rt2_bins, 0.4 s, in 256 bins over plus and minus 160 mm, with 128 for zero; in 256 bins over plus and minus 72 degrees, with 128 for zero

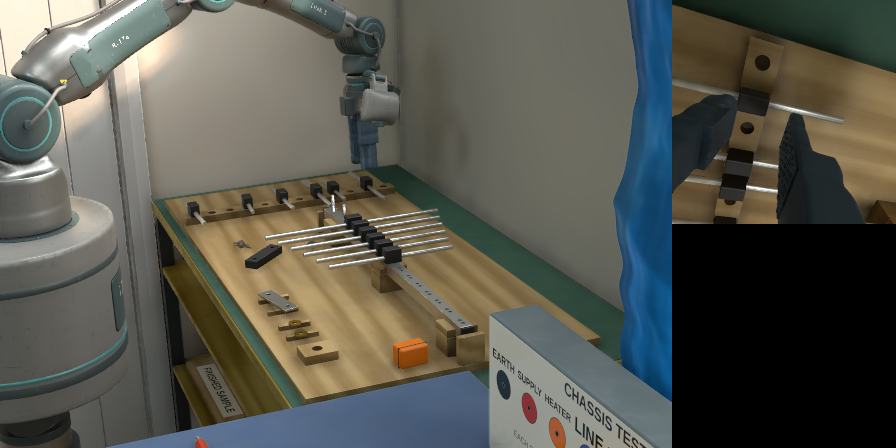R 673 310 87, 1 -10 -100, 11 -99 10, 37. Base. Camera 177 -1748 707, 19 92 -33, 97 -22 -5

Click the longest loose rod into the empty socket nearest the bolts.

0 128 132 117 128 128 130 150 128 128 128
